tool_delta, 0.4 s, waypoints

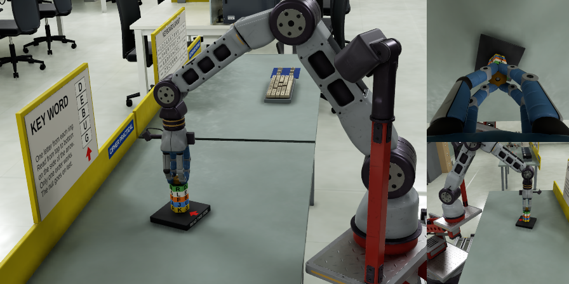R -131 762 1626, 0 100 0, 20 0 98, 0, tips 20 -6 146, 18 6 147, -18 8 145, -18 -6 146. Base. Camera 883, -2 38 93, 100 5 0

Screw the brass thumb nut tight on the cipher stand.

R500500500500500520500t499511495i500482491m500489494r500516493 B500500500
